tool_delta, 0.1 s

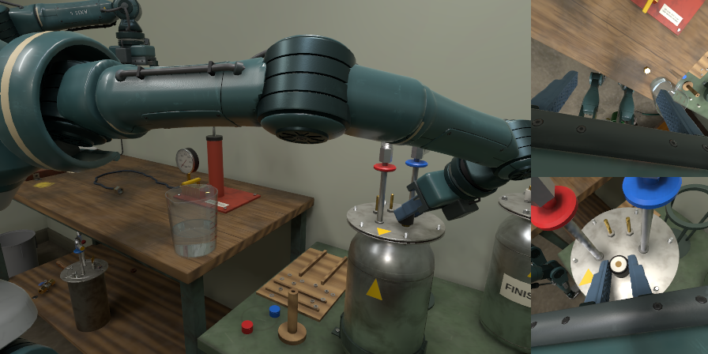R 253 237 571, -30 68 67, 91 -1 41, 24. L -346 56 962, 0 100 0, 95 0 -32, 110. Base. Camera 1231, 0 29 96, 100 0 0

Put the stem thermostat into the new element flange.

R500498501501499500476 L500500500 B500500500
